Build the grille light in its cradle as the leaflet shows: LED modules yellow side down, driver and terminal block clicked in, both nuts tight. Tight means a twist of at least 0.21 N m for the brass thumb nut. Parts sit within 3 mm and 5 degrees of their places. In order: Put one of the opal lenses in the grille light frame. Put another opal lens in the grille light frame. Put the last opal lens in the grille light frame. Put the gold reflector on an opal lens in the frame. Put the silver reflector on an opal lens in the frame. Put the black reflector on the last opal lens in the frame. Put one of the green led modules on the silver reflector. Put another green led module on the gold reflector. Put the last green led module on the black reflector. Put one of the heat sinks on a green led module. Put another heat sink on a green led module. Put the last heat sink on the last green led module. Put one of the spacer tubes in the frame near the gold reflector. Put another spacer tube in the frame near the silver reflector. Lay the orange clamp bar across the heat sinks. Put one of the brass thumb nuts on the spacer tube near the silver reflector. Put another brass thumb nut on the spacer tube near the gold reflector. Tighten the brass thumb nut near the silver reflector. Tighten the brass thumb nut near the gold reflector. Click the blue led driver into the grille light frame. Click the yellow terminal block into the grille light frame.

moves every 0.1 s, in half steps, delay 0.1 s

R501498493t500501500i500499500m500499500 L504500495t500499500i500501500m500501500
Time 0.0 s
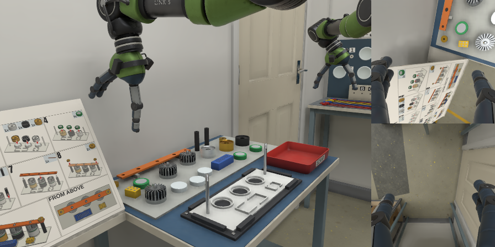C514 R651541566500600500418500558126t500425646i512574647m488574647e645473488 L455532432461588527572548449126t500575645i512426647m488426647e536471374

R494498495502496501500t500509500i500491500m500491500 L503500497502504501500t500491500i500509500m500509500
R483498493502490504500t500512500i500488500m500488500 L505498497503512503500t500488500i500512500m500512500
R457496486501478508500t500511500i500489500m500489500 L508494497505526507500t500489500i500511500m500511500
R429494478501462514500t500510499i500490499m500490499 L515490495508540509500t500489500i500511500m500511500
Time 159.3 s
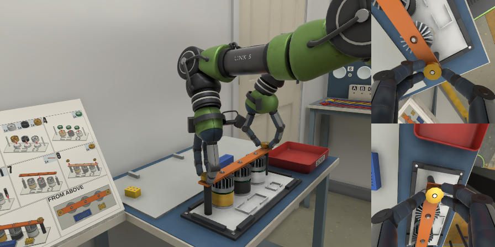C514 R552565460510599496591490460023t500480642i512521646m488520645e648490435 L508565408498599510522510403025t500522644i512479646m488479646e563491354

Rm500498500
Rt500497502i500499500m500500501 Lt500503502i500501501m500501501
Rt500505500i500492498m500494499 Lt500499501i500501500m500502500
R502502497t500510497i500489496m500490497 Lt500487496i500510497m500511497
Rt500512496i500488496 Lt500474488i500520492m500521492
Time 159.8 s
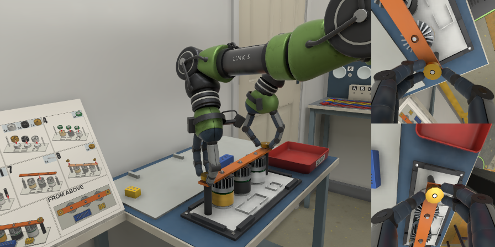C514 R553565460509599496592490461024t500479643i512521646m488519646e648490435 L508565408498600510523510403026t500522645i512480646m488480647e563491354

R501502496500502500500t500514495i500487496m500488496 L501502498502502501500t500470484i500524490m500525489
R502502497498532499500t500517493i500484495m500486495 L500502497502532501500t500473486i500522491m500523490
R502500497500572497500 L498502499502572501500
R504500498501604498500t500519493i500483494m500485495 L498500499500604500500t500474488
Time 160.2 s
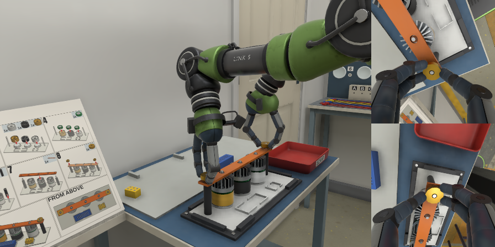C514 R553565460509599495590490457020t500481643i512519646m488517645e648490435 L507565408498599510518510402018t500518643i512483645m488483646e563491354

R504502498503622500500 L498500499500620500500t500475488i500521492m500521491
R504502498502628501500t500522490i500481492m500483493 L498500499500628500500i500520492
R504502498502632501500t500525488i500479491m500481492 L498500499500630500500
R502500497501632498500t500528486i500476490m500478491 L498500499502632501500t500476488
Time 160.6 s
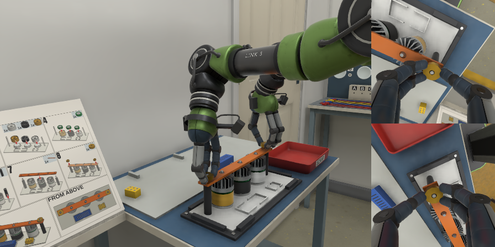C514 R553565461504599490542489410019t500481643i512518646m488517645e644490437 L507565408506599509453511412018t500518644i512483645m488483646e567490350

R503500495501632498500 L500500500502632501500t500476489i500519492m500520492
R503500495501630498500t500527486 L500500500502630501500
R503500495501630498500 L501500498502630501500
R502500494498628499500 L503500500503628502500
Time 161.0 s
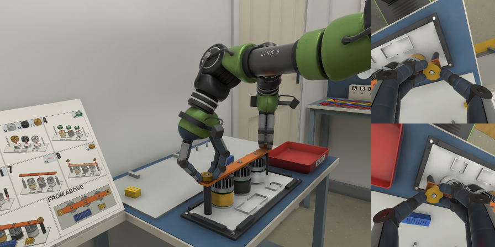C514 R553565461495599490464489407019t500481643i512518646m488516646e636491438 L507565409511599502404512473018t500518644i512483645m488483646e572489343

R502500494498624499500 L503500500503624502500t500477490i500518493m500519492
R502500494498602499500 L500500500503602502500
R502500494500564497500 L498500499503562502500
Lt500478490
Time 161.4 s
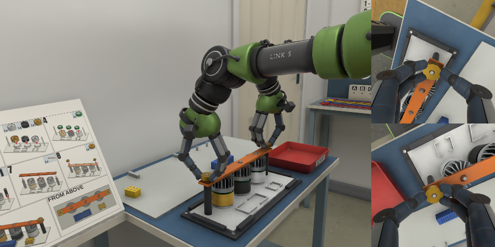C514 R554565461490599496411489456018t500482643i512518646m488516646e629490439 L507565409510599494411511545018t500518644i512483646m488483646e576488340

hold
Rt500526487m500479490
Lt500479491i500518493m500518493
R501500496500498500500t500515494i500486495m500488495 L500500497t500488496i500510497m500510497
R501500496500496500500t500501500i500499500m500499500 L500500497501496498500t500499500i500501500m500501500
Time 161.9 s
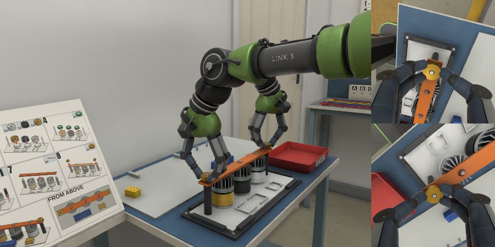C514 R554565460491599496406490468019t500482643i512518646m488516646e627490439 L507565409508599494417510555018t500518644i512483646m488483646e577488340

R501500496500478500500t500499500i500501500m500501500 L501500496501478498500t500501500i500499500m500499500
R500500497500440500500t500498500i500502500m500502500 L499502494500442500500t500502500i500498500m500498500
R498502499500406500500 L499502494500408500500t500502499i500498499m500498499
R498502499502384501500 L501502496500384500500
